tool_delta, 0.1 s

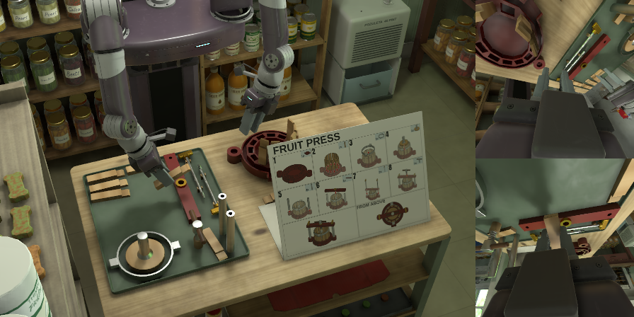R -184 1199 1170, 41 90 11, -32 4 95, 23. L 36 1126 1286, -31 94 -12, -69 -31 -65, 24. Base. Camera 2173, 0 69 72, 100 -1 0

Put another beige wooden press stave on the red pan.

R436525508501479499477 L483523496472493527500 B500500500
